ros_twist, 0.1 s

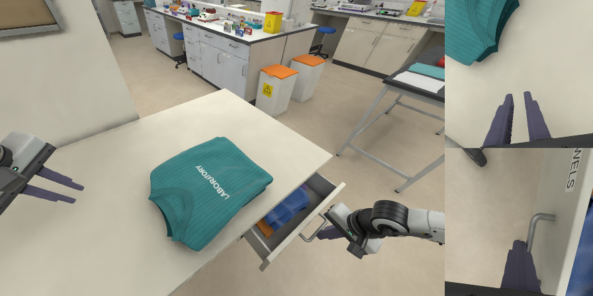R 352 -343 733, 17 13 -98, 77 60 21, 0. L 361 359 1002, 26 0 -97, -93 26 -25, 20. Base. Head 0 46. Camera 150 0 1372, 70 0 -72, 0 -100 0

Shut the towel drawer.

right_twist: {linear: {x: 0.066, y: 0.052, z: 0.000}, angular: {x: 0.00, y: 0.00, z: 0.00}}
right_gripper: {position: 0.000}
left_twist: {linear: {x: 0.000, y: 0.000, z: 0.000}, angular: {x: 0.00, y: 0.00, z: 0.00}}
left_gripper: {position: 0.020}
cmd_vel: {linear: {x: 0.000, y: 0.000}, angular: {z: 0.00}}
head: {pan: 0.00, tilt: 0.00}
